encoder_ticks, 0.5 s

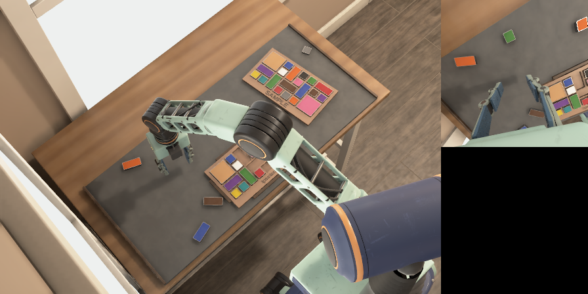R joints -20 41 -3 90 3 49 29, 549 167 64, -1 0 -100, -23 -97 1, 62. Torso joints 323. Base. Camera -90 438 1547, 36 -24 -90, -66 -75 -7
1817,2513,2009,3075,2080,2610,2382,62,323,0,0,2048

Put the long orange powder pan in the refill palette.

1773,2714,1990,2692,2099,2790,2512,62,323,0,0,2048
